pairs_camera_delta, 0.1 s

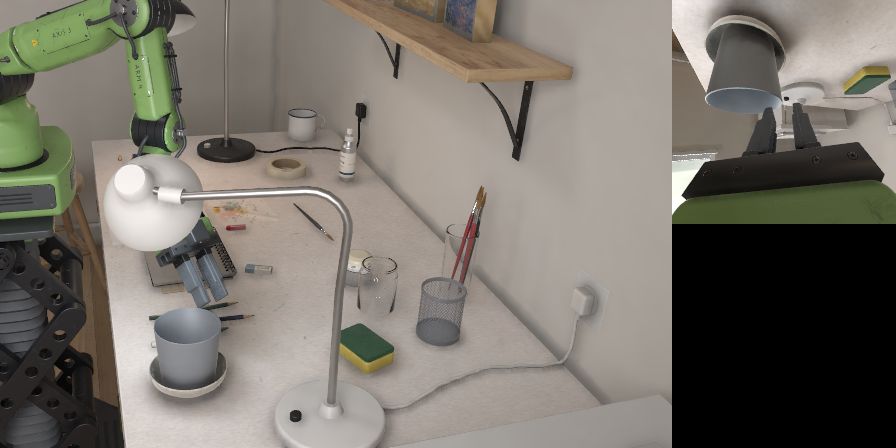R -201 114 1180, 45 88 -14, 65 -22 73, 26. Camera 764, 6 -90 -43

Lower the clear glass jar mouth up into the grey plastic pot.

position x=+35 y=-23 z=+27 rotation rx=+0.4 ry=-2.4 rz=-1.9 grip=+40
